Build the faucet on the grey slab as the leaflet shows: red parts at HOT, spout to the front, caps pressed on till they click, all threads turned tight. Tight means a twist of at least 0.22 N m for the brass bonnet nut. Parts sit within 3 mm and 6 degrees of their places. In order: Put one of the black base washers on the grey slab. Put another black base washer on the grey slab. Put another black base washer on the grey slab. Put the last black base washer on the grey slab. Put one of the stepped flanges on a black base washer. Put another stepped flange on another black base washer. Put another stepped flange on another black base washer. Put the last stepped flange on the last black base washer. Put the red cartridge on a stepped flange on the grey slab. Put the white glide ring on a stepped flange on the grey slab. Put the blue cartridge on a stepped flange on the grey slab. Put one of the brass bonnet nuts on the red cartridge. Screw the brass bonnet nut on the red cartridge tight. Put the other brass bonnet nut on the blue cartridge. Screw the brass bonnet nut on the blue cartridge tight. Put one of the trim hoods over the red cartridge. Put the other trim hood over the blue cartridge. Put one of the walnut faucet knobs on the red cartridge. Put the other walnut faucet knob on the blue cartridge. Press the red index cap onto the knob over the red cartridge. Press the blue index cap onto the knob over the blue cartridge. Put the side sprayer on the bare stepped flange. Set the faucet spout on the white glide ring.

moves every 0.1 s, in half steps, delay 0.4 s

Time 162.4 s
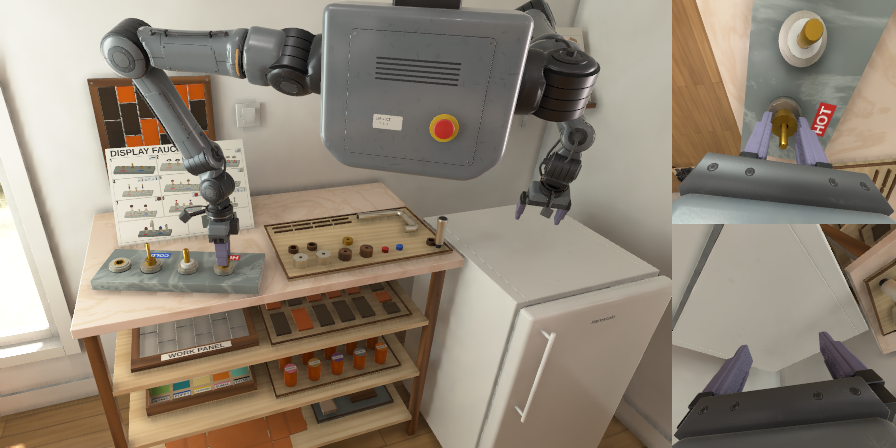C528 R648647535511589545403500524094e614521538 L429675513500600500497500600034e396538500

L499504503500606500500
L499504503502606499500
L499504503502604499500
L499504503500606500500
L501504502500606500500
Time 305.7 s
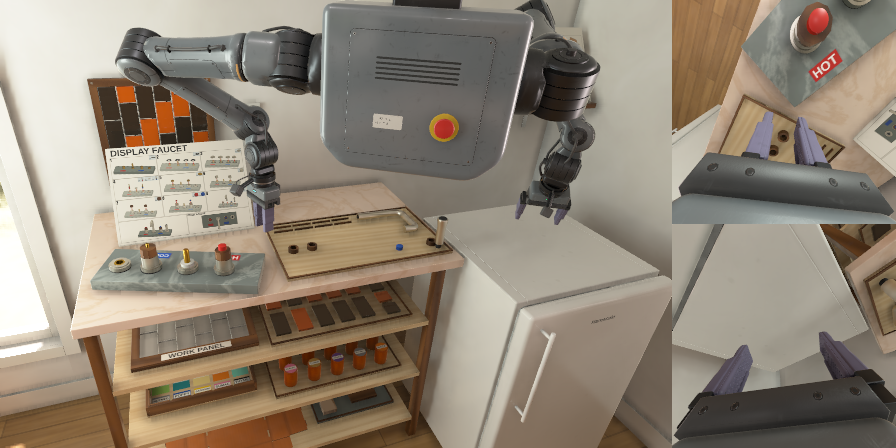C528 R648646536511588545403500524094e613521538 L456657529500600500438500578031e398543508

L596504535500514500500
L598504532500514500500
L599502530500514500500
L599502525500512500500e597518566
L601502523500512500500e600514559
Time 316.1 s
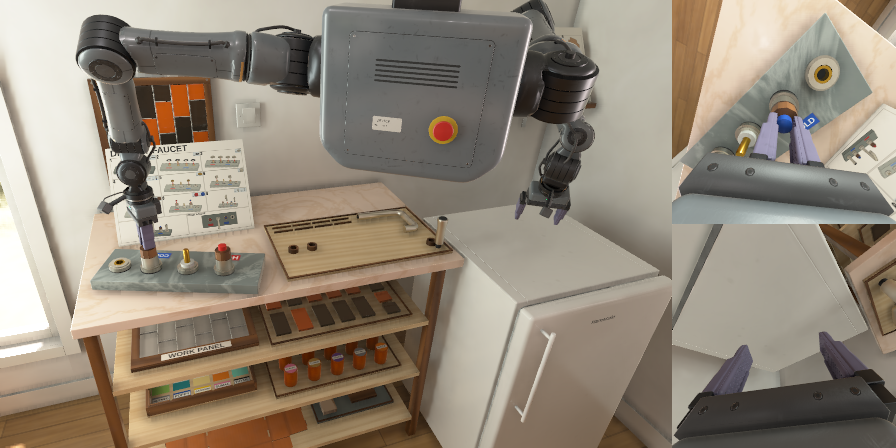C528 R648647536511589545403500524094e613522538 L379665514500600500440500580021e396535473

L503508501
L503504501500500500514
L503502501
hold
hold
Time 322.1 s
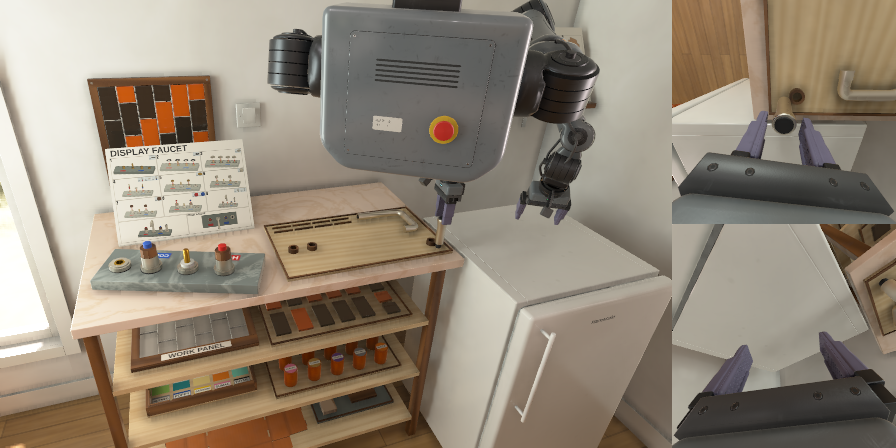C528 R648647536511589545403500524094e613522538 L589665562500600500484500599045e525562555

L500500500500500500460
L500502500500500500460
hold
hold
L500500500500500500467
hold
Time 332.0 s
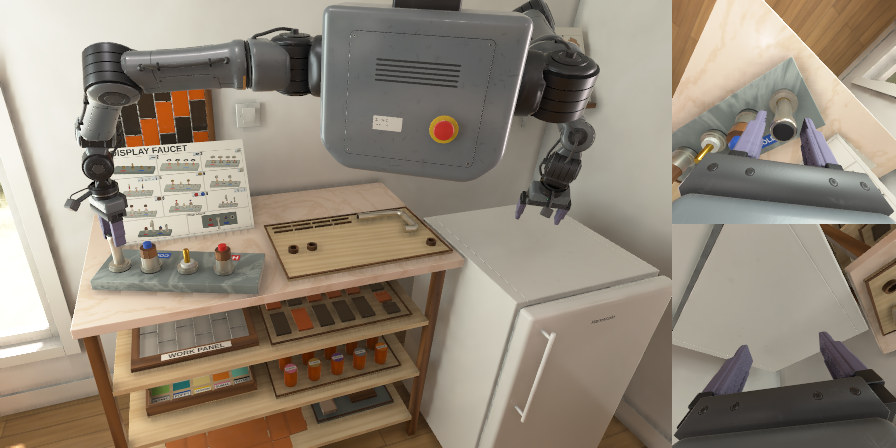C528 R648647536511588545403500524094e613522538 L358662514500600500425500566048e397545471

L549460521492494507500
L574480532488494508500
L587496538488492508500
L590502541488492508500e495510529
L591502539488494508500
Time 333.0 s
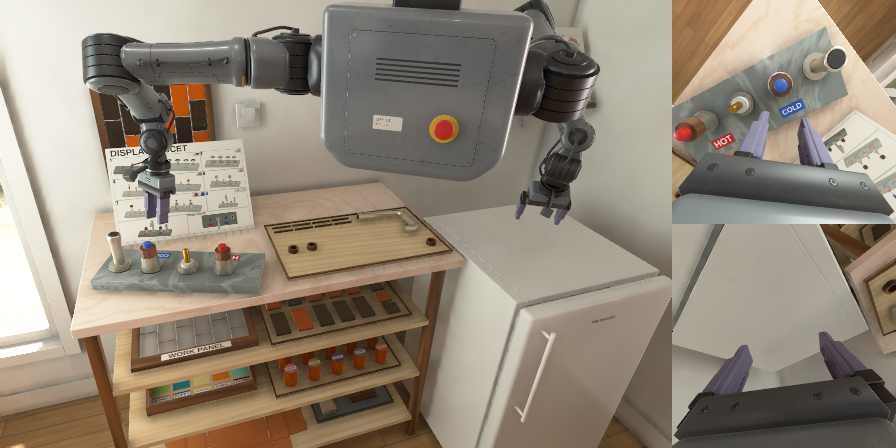C528 R648647536511589545403500524094e613521538 L386651526489598486419500559041e396541474

L592502540487494506500
L591502539487494506500
L592502540487492506500
L592504540487492506500
L589510539487492506500
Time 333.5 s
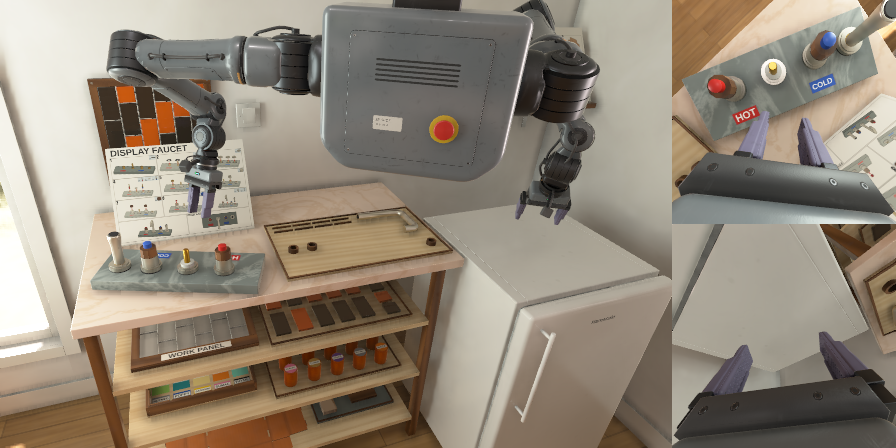C528 R648647536511589545403500524094e613521538 L412652537484595474415500553041e396543500

L586522536487492506500e573516608
L581536534487494506500e584518604
L567546530491494505500e578526581
L551552521493496504500
L534546514496498501500
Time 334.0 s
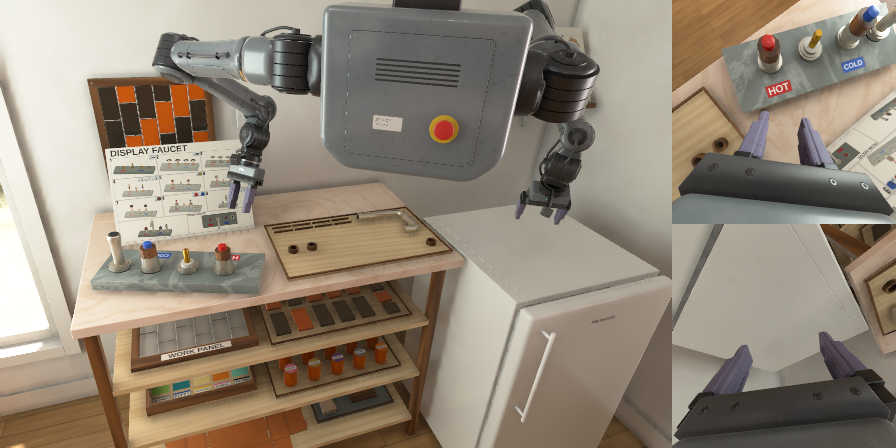C528 R648647536511588545403500524094e613521538 L437654548480590461412500547041e409547532

L520534510
L508518506
hold
hold
hold
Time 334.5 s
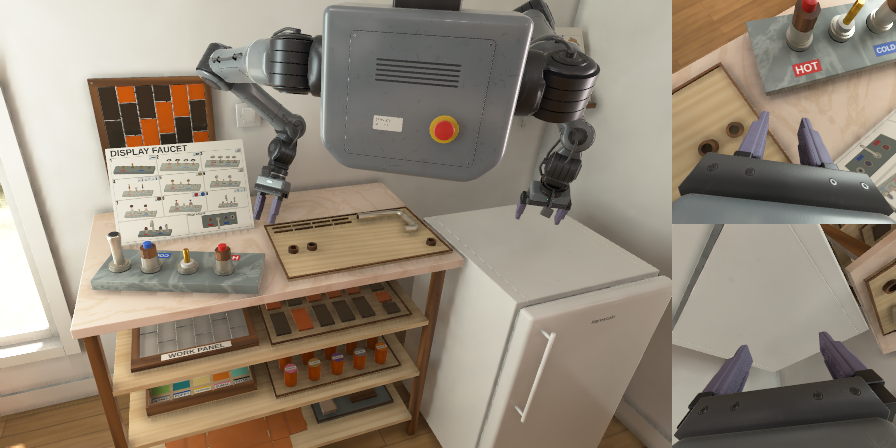C528 R648646536511588545403500524094e613522538 L452666554478586454410500544041e428554552

hold
B500500499
B501500493
B502499483
B504499472
B506499461
B507498451
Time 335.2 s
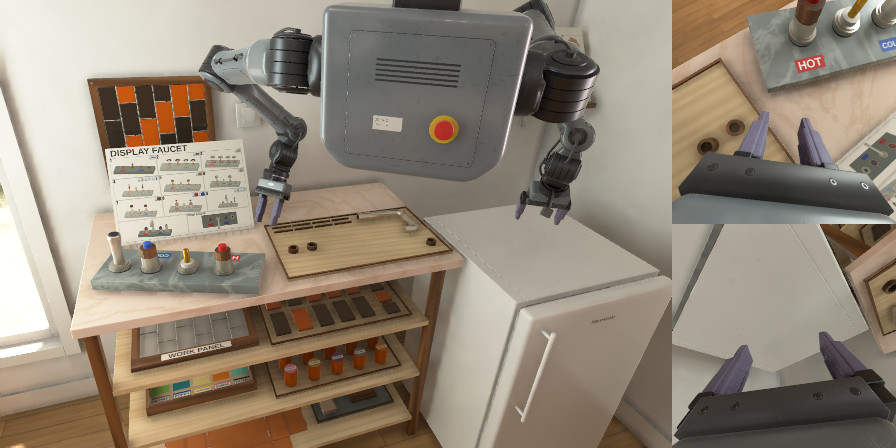C528 R648647535511589545403500525094e613522538 L453668554478586454410500544041e430556553

B507498443
B508497437
B510497431
B510497427
B510497425
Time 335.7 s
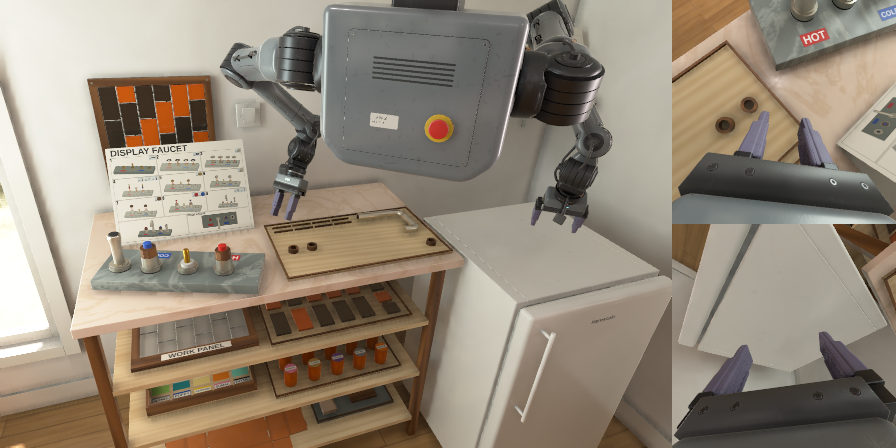C528 R656647526516588544406500534094e623522531 L463668565473586457415500553041e443556567

B510497424
B510497425
B510497429
B509497434
B508498440
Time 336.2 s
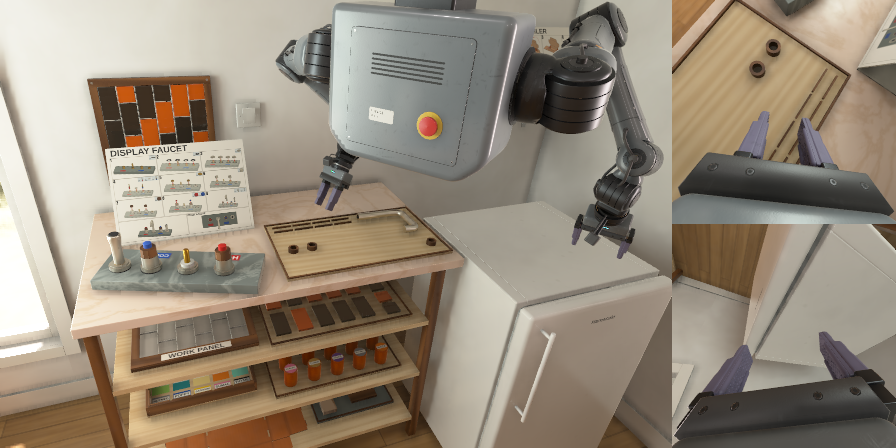C528 R673647493528588538420500560094e642522509 L500668586462586466434500575041e478556593

B507498447
B506498456
B504499466
B503500476
B502500488
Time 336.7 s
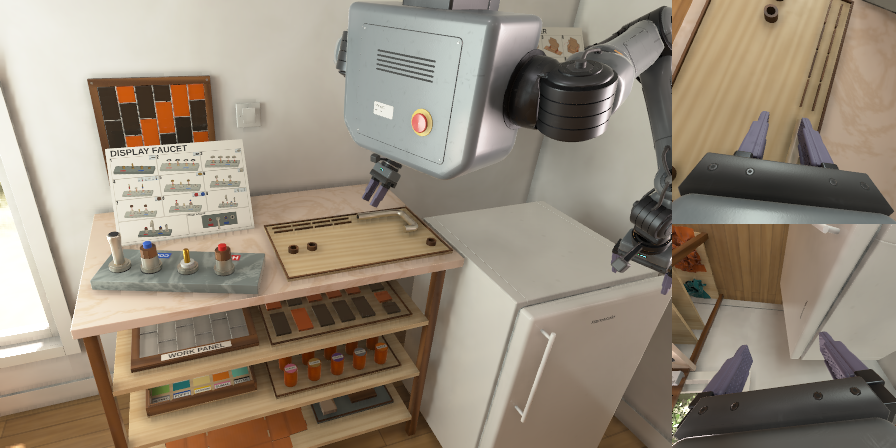C528 R680646463536588530437500578094e654522484 L535668596455586477454500589041e519556609

hold
hold
hold
hold
hold
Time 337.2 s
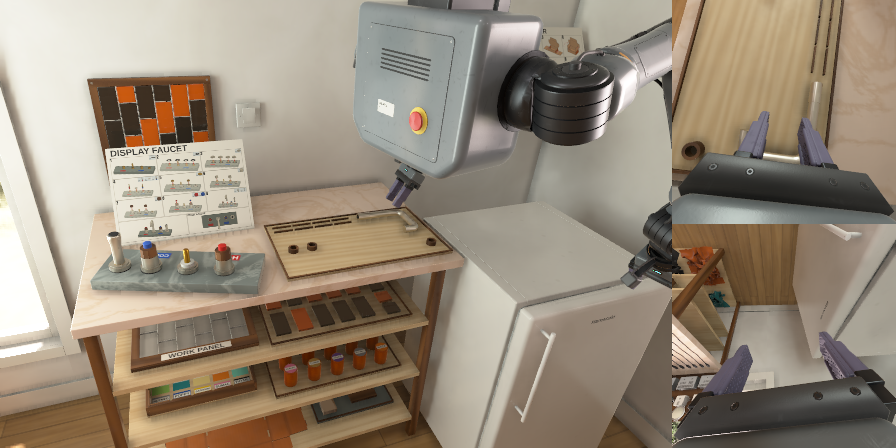C528 R680647446540588524448500586094e657522473 L554668597452586483467500594041e537556612

L491498524
L485498548
L479508562
L479524562
L486536539
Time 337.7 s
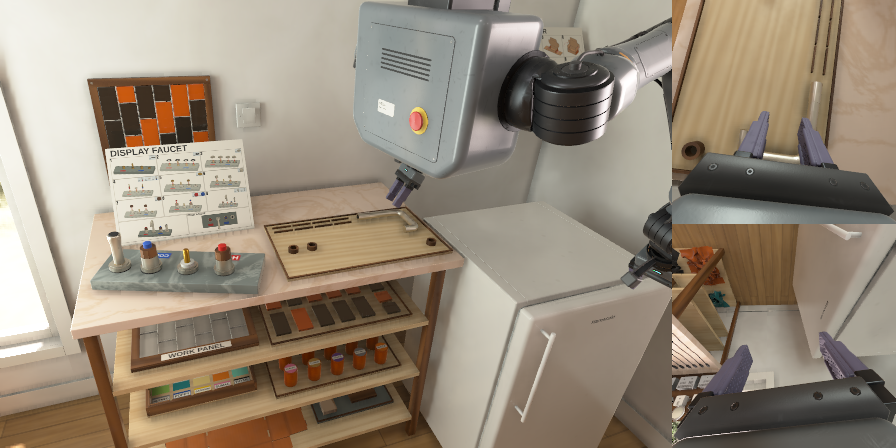C528 R680647446540589524448500586094e657522473 L554668598452586483467500594041e537556612

L496538514
L501524502
hold
L501500502
hold
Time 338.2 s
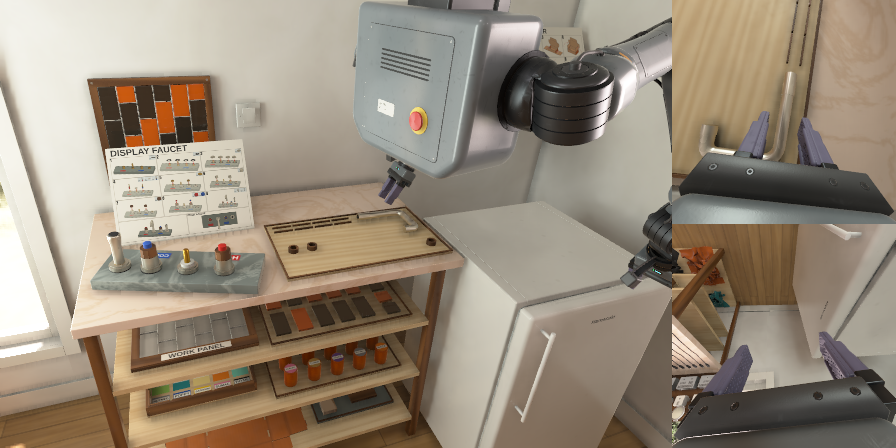C528 R680647446540588524448500586094e657522473 L550673611452586483467500594041e536558612

L500504500
L496524501
L494546502
L496552501
L500544500
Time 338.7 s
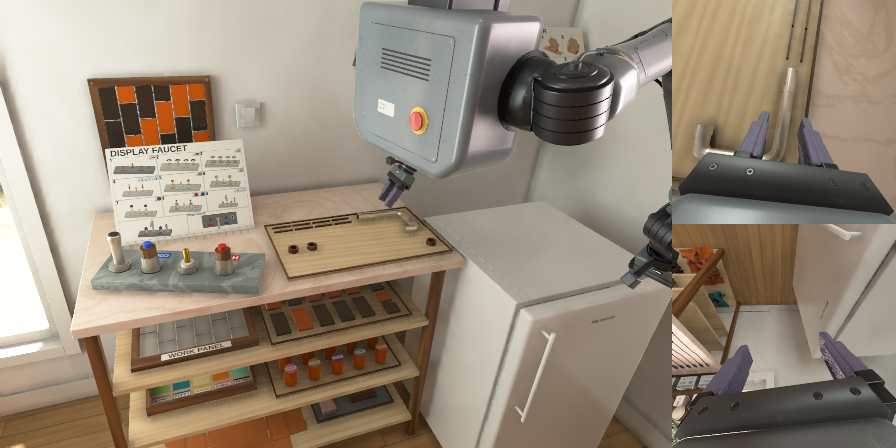C528 R680647446540588524448500586094e657521473 L550675612452586483467500594041e538560611

L500524500
hold
hold
L501500502500500500460
L500500500500500500460
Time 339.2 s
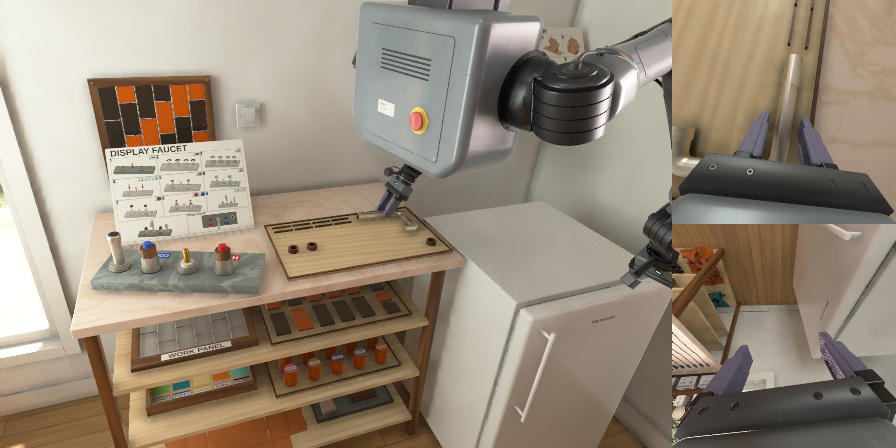C528 R680647446540589524448500586094e657521473 L549686612452586483467500594041e542567608

L500500500500500500460
hold
hold
L500500500500500500468
hold
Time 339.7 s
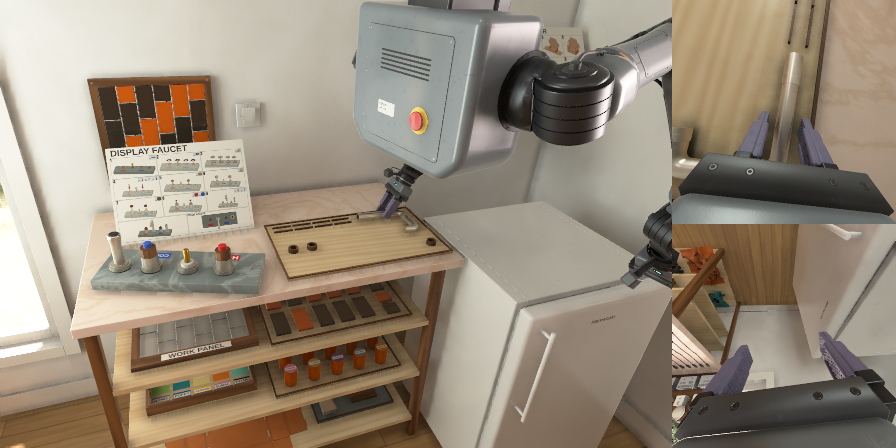C528 R680647446540588524448500586094e657522473 L549687612452586483467500594041e542567608

hold
L500498500
L500488500e499486504
L500476500
L503470501
L500470500
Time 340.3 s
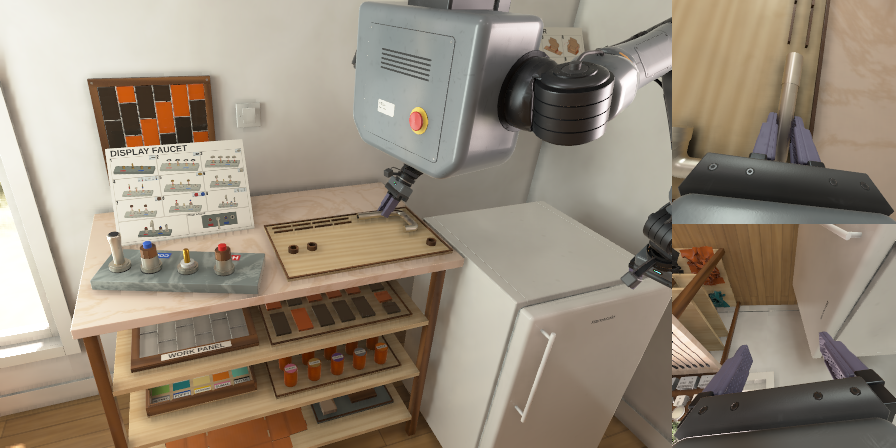C528 R680647446540589524448500586094e657522473 L549687612452586483467500594021e542567608

L500482500
hold
L502498499
hold
L502496499
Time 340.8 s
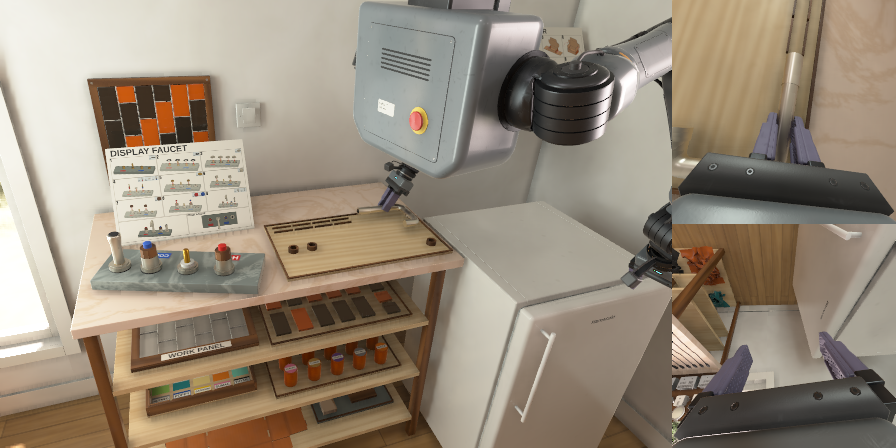C528 R680647446540588524448500586094e657521473 L549680612452586484467500594021e540563610

L507482489501500497500
L514468478506500492500
L518468479512498485500
L520476485517496482500
L523482494520494478500
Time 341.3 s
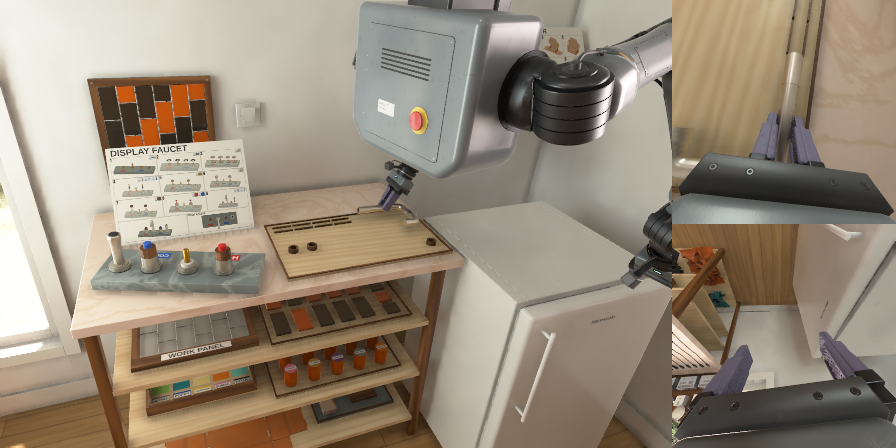C528 R680647446540589524448500586094e657521473 L549680611452586484467499594021e540562610

L525484504522494478500
L525484511524492477500
L523484513524490477500
L522482514522490478500
L520480516522488478500e464484500
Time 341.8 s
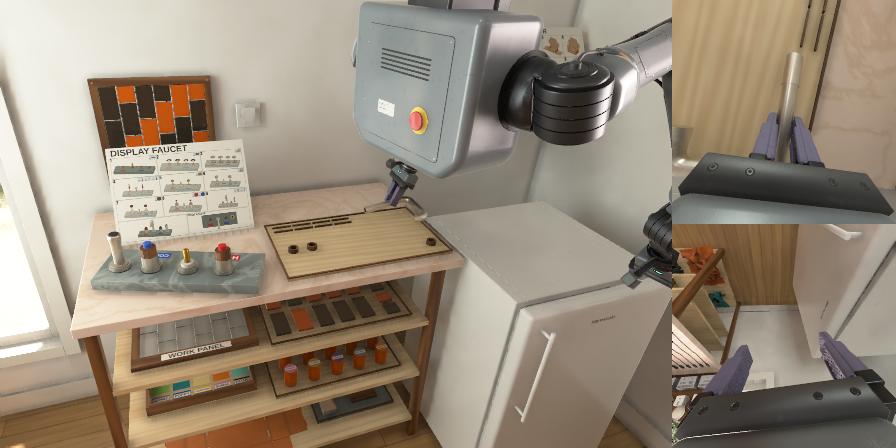C528 R680647446540589524448500586094e657522473 L554673608465593495464492593021e528555613

L519476519522486478500e470484498
L518472521521486480500
L516470522521486480500
L514468523521484480500
L510464524521484480500
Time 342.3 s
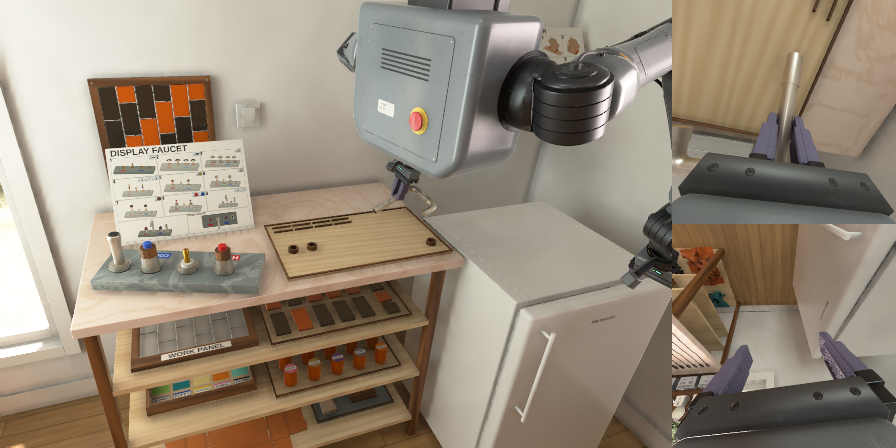C528 R680647446540589524448500586094e657522473 L560669611485598515452480585021e518551613

L511462526521484480500
L508464525519484483500
L505466521518486483500
L503472516514490487500
L499478511509492490500
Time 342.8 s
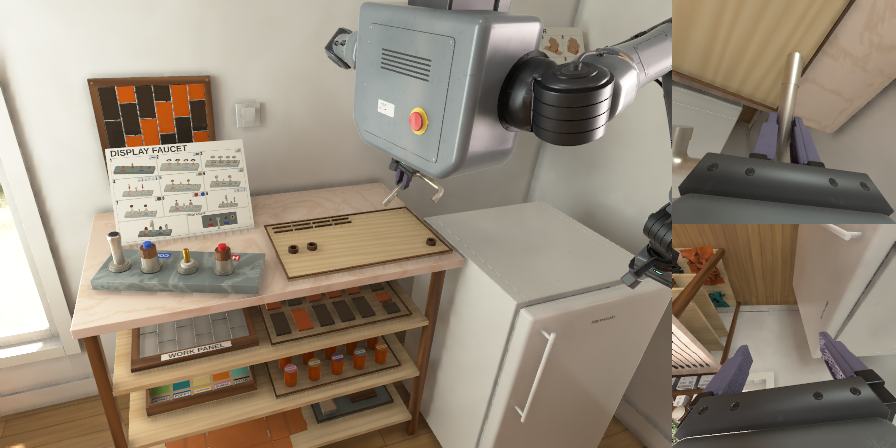C528 R680647446540589524448500586094e657522473 L565659618500594535434474570021e508548612

L502488506
L501496502502498499500
hold
hold
hold
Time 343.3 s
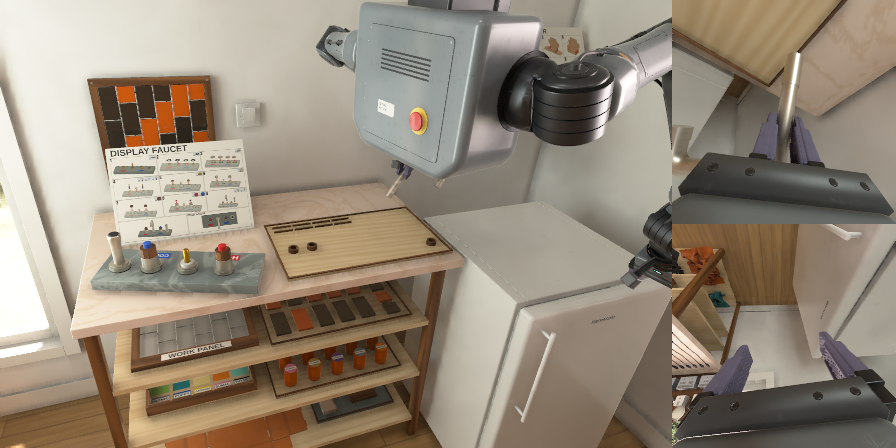C528 R680647446540589524448500586094e657522473 L566652623507588548424474559021e502547611

B501499504
B502499510
B504498517
B506496523
B508495530
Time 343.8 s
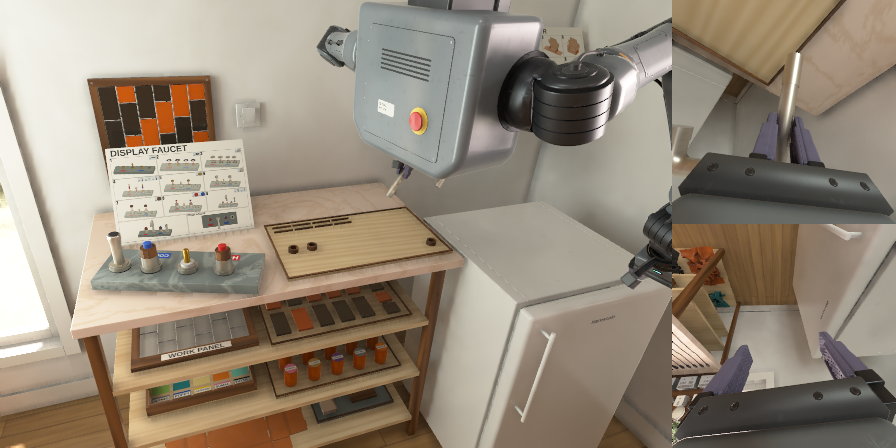C528 R680647446540589524448500586094e657522473 L566652623506587548423473558021e503547611

B510494536
B511494542
B512493548
B514492554
B516491559
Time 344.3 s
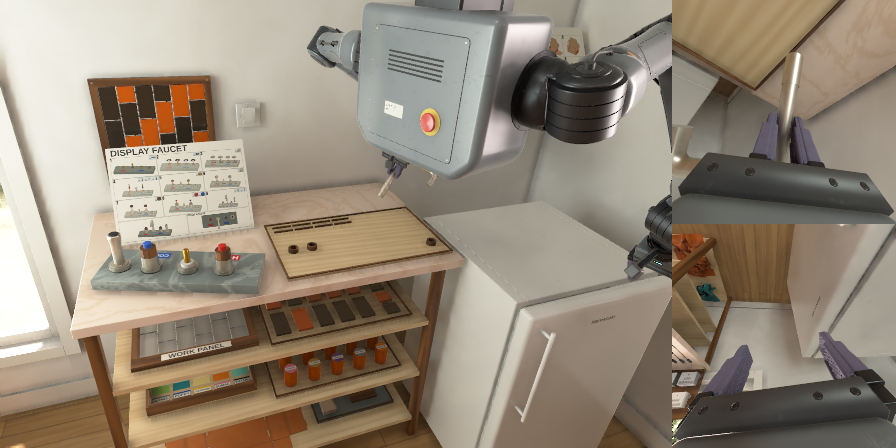C528 R685646456538589527442500582094e660522481 L558652623502587548419473553021e496547607

B517491563
L501498502 B518491567
B518490571
B519489574
B520489577
